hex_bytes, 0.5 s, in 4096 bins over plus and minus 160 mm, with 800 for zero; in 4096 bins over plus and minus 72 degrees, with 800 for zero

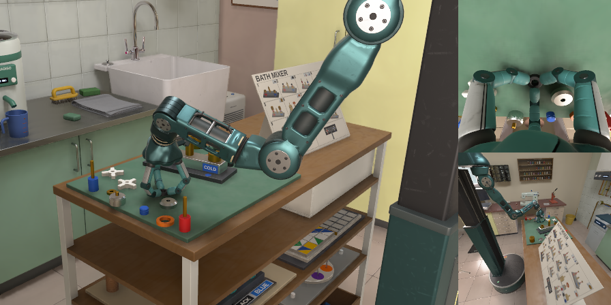R -148 556 1161, 0 100 1, 40 1 -92, 20, tips 0 -18 136, 16 9 136, -15 9 136. Base. Camera 568, 1 35 94, 100 -4 0

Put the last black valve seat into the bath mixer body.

95C7635CE800800800F79800800800800800800800800800800800800
